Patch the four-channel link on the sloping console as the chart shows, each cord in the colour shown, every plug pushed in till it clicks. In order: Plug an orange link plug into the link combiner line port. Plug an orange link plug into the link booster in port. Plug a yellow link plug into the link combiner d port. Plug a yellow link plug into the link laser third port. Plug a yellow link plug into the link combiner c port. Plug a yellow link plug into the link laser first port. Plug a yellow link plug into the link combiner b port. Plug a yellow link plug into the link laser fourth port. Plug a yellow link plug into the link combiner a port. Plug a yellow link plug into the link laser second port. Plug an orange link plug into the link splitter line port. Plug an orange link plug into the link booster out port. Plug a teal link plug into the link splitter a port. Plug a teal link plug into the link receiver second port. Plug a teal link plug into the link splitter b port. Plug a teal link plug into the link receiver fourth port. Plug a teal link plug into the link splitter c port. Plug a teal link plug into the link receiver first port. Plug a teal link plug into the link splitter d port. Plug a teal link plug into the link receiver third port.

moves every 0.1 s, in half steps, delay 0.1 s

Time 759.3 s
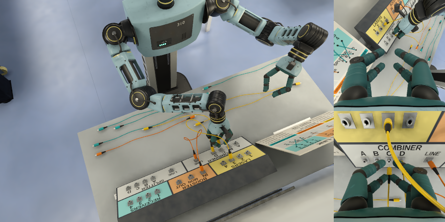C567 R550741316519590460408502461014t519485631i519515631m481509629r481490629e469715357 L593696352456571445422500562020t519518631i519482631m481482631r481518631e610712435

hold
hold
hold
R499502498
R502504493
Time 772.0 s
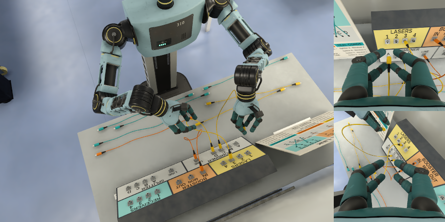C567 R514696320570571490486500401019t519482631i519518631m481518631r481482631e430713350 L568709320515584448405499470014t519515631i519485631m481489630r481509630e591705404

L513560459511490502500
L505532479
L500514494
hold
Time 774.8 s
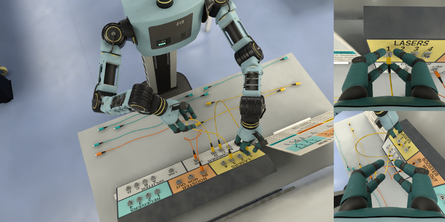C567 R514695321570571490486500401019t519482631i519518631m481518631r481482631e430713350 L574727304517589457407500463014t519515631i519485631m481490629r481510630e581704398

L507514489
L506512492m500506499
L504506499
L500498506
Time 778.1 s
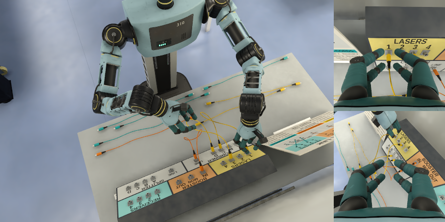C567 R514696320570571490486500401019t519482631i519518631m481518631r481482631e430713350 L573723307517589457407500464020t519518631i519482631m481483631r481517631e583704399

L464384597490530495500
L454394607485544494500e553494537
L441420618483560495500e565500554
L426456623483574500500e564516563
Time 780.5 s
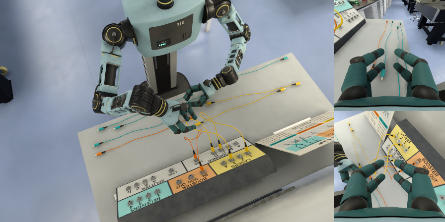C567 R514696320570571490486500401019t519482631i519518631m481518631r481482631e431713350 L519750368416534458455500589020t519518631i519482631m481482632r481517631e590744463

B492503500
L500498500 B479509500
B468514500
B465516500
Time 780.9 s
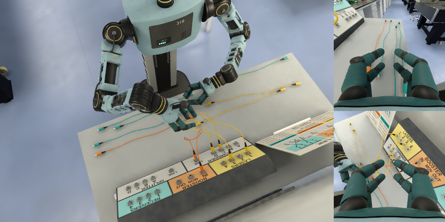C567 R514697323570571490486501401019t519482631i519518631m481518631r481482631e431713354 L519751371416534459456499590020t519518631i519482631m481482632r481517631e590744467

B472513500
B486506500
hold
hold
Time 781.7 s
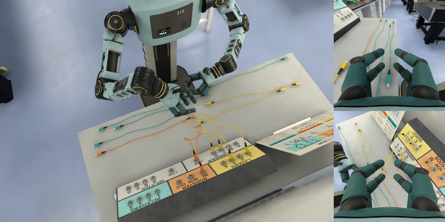C567 R515696337570571490486500401019t519482631i519518631m481518631r481482631e431713366 L520750384416534458456500590020t519518631i519482631m481482632r481517631e590744479

hold
hold
hold
hold
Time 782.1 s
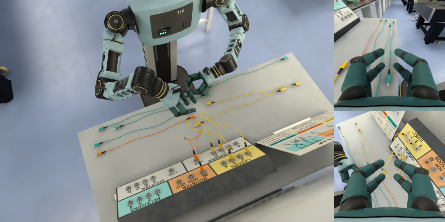C567 R515696337570571490486500401019t519482631i519518631m481518631r481482631e431713366 L520750384416534458456500590020t519518631i519482631m481482632r481517631e590744479

L506500485500502500500t500498500i500504499m500504499r500496499
L511502464500506500500t500492497i500512495m500513495r500487495
L523504431498508501500t500497499i500505498m500506498r500494498
L532506404499510503500t500492497i500512495m500513495r500488495
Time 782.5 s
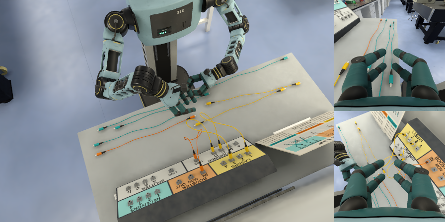C567 R515696337570571490486500401019t519482631i519518631m481518631r481482631e431713366 L520750383415534459457500590014t519516631i519486630m481486630r481513630e590744477

L540512384499510503500t500500501i500499501m500500501r500501501
L546518376t500503502i500495503m500494503r500506503
L548524375m500492503r500508503
L546526382
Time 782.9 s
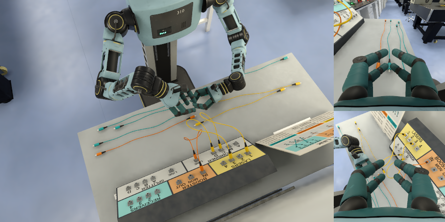C567 R515696337570571490486500401019t519482631i519518631m481518631r481482631e431713366 L526752365412532464462499593007t519513630i519490629m481491629r481509629e587745460

L539524404
L528518429
L517510458
hold
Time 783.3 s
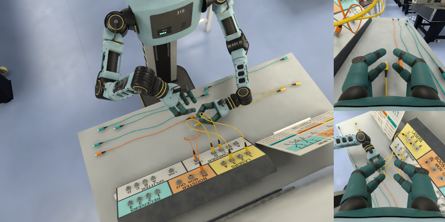C567 R515696337570571490486500401019t519482631i519518631m481518631r481482631e431713366 L533756347412532465463499593014t519515631i519486631m481485631r481515631e583741445

hold
L500500500499500498500
L501500502
hold
hold
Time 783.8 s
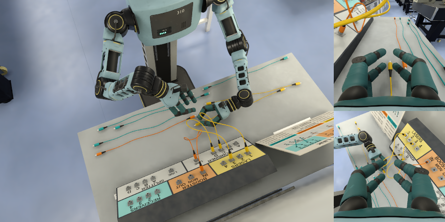C567 R515696337570571490486500401019t519482631i519518631m481518631r481482631e431713366 L534757346412532465463500593014t519515631i519485631m481485631r481515631e582740442

L499514504500498500500
L498526505
L498532505
L499530503
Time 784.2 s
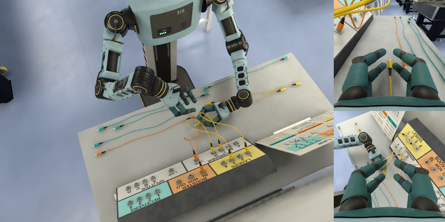C567 R515696337570571490486500401019t519482631i519518631m481518631r481482631e431713366 L534760346412533464462500593014t519515631i519485631m481485631r481515631e582741443

L499524503
L501520502
L501512502
L501506502
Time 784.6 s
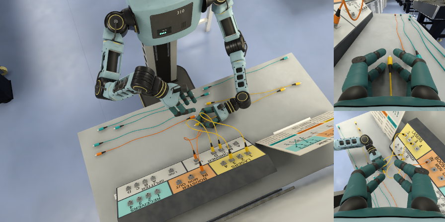C567 R515696337570571490486500401019t519482631i519518631m481518631r481482631e431713366 L534764346412532464462500592014t519515631i519485631m481485631r481515631e581742443

hold
hold
hold
Lm500516494r500484494
hold
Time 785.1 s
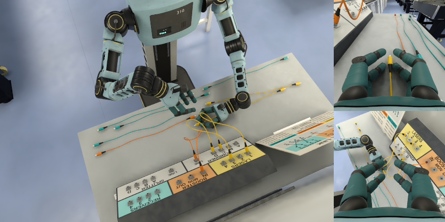C567 R515696337570571490486500401019t519482631i519518631m481518631r481482631e431713366 L534764346412532464462500592014t519515631i519485631m481485631r481515631e580742443

Lm500512495r500488495
Lm498508497r499492497
Lm498507497r498492497
Lm498507497r498493497
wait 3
L499482503
L497462510501498497500
L485444541503498497500
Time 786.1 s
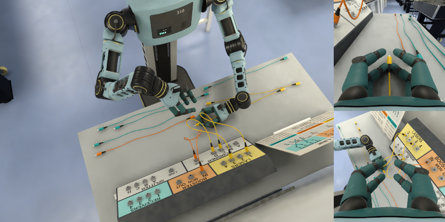C567 R515696337570571490486500401019t519482631i519518631m481518631r481482631e431713366 L534764346413533464462500592014t519515631i519485631m481490630r481510630e580742443

L471438580506498494500
L463428612513494489500
L466412622518486483500
L485386609522474478500
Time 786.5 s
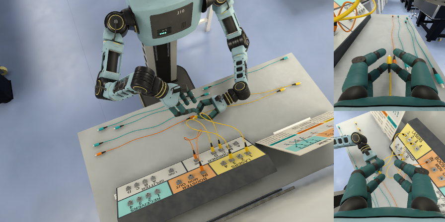C567 R515696337570571490486500401019t519482631i519518631m481518631r481482631e431713366 L531754355415537463460498591014t519515631i519485631m481490630r481510630e586743452

L504362585524464471500
L523346562525458468500
L539340546526452466500
L557342531524448464500
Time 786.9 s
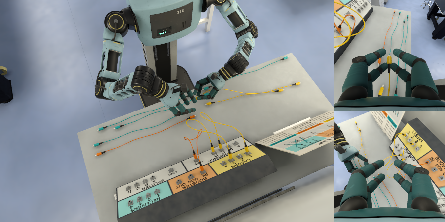C567 R515696337570571490486500401019t519482631i519518631m481518631r481482631e431713366 L530735370429555455444495583014t519515631i519485631m481490630r481510630e598736459

L576348518523442462500
L599366504524438464500
L617388489524434466500
L629420470524430473500e528388459
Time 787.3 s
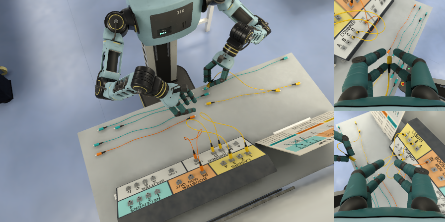C567 R515696337570571490486500401019t519482631i519518631m481518631r481482631e431713366 L542711373457573447421498561014t519515631i519485631m481490630r481510630e605720446

L633456450522428478500e526396478
L621504426518426485500e516426486
L604548409512426492500e500464481
L578584397508430499500
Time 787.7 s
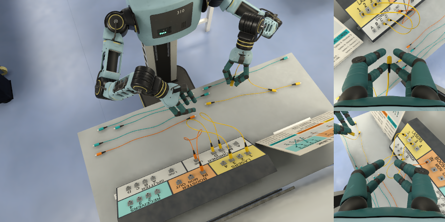C567 R515696337570571490486500401019t519482631i519518631m481518631r481482631e431713366 L563703366488584447404504527014t519515631i519485631m481490630r481510630e609704441

L560606392503436503500
L542618390502442506500
L529624388502444506500
L505620386504448505500
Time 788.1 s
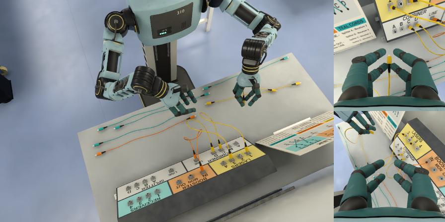C567 R515696337570571490486500401019t519482631i519518631m481518631r481482631e431713366 L575718349506586450400502491014t519515631i519485631m481490630r481510630e605706435

L477610385505454502500
L436580400504466501500
L402548418
L397520440
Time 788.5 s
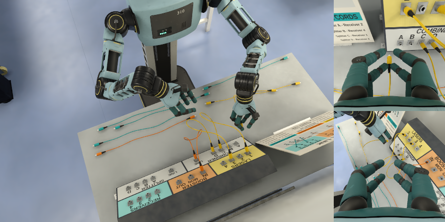C567 R515696337570571490486500401019t519482631i519518631m481518631r481482631e431713366 L573736330516589457406500466014t519515631i519485631m481490630r481510630e591709423

L415506462497496499500
L447500480
hold
hold
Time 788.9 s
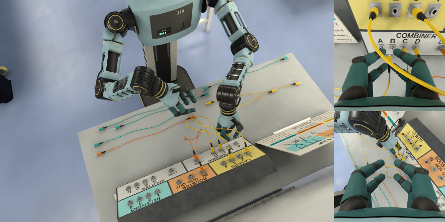C567 R515696337570571490486500401019t519482631i519518631m481518631r481482631e431713366 L560739322518589458408500462014t519515631i519485631m481490630r481510630e579708414

hold
hold
hold
hold
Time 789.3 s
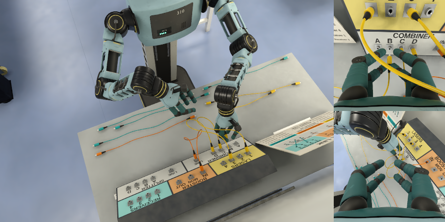C567 R515696337570571490486500401019t519482631i519518631m481518631r481482631e431713366 L558739322518588457408500462014t519515631i519485631m481490630r481510630e578708414

L501504497502500499500
L504508492504500499500
L504512488506502498500
L502512489506502498500
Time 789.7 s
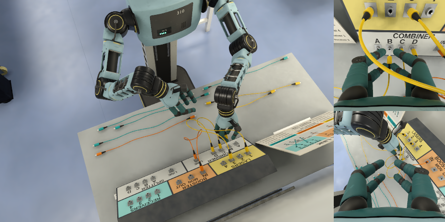C567 R515696337570571490486500401019t519482631i519518631m481518631r481482631e431713366 L558740321518589458408501462014t519515631i519485631m481490630r481510630e577708413

hold
hold
hold
hold
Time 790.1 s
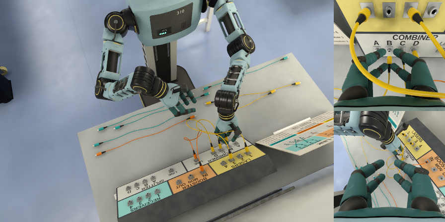C567 R515696337570571490486500401019t519482631i519518631m481518631r481482631e431713366 L558741319519590460407502462014t519515631i519485631m481490630r481510630e575707412

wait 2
L504502499501500502500
L507506495
L508508493
L507510491
